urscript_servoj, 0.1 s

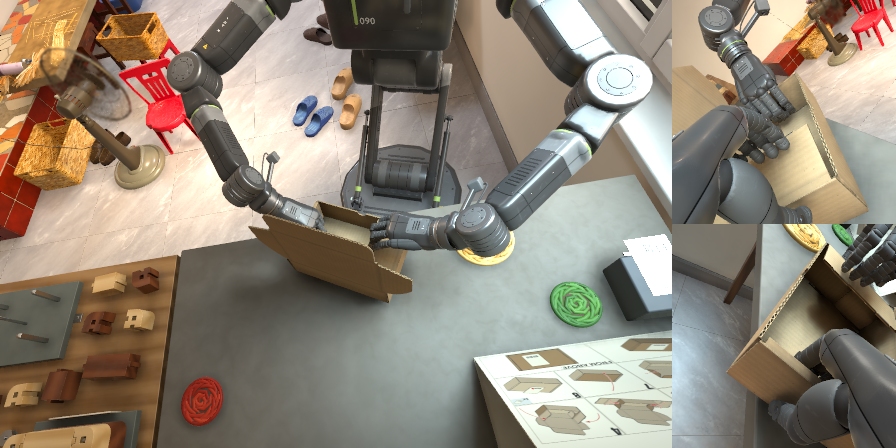R joints 71 39 -87 82 106 -52 -58, 490 -123 20, 0 0 -100, 5 100 0, 3, tips 15 40 123, 19 58 125, 3 57 124, -12 57 121, -28 55 109. L joints 77 38 -90 74 135 -57 -83, 504 97 83, -3 -29 -96, 9 95 -29, 59, tips 15 -11 125, 21 -85 125, 4 -84 125, -13 -86 121, -28 -87 109. Torso joints 272. Base. Camera 832 176 802, -41 -27 -87, -26 95 -17
servoj([1.2436, 0.6887, -1.5217, 1.4247, 1.8559, -0.9154, -1.0113]) # right
rq_move(248) # right
set_thumb([0.015, 0.040, 0.123]) # right
set_index([0.019, 0.058, 0.125]) # right
set_middle([0.003, 0.057, 0.124]) # right
set_ring([-0.012, 0.057, 0.121]) # right
set_little([-0.028, 0.055, 0.109]) # right
servoj([1.3377, 0.6672, -1.5657, 1.2841, 2.3633, -1.0022, -1.4416]) # left
rq_move(99) # left
set_thumb([0.015, -0.011, 0.125]) # left
set_index([0.021, -0.085, 0.125]) # left
set_middle([0.004, -0.084, 0.125]) # left
set_ring([-0.013, -0.086, 0.121]) # left
set_little([-0.028, -0.087, 0.109]) # left
set_torso([0.272])
set_base([0.000, 0.000, 0.0000])

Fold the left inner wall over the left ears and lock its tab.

servoj([1.2413, 0.6880, -1.5210, 1.4211, 1.8559, -0.9120, -1.0142]) # right
rq_move(255) # right
set_thumb([0.017, 0.075, 0.103]) # right
set_index([0.020, 0.034, 0.113]) # right
set_middle([0.004, 0.047, 0.118]) # right
set_ring([-0.012, 0.054, 0.120]) # right
set_little([-0.027, 0.053, 0.108]) # right
servoj([1.3571, 0.6341, -1.6174, 1.2899, 2.2820, -0.9645, -1.3801]) # left
rq_move(205) # left
set_thumb([0.018, -0.044, 0.118]) # left
set_index([0.021, -0.066, 0.123]) # left
set_middle([0.004, -0.074, 0.124]) # left
set_ring([-0.013, -0.080, 0.121]) # left
set_little([-0.028, -0.082, 0.109]) # left
set_base([0.000, 0.000, -0.0004])
